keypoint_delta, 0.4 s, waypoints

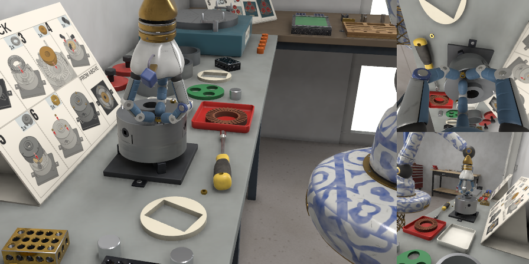R -69 310 715, -3 100 7, -83 -7 55, 15, tips 0 -15 132, 13 7 132, -13 8 133. Base. Camera 426, 0 42 91, 100 0 0

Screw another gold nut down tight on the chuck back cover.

R500500499500498530500502474t500500500i500500500m500500500 B500500500
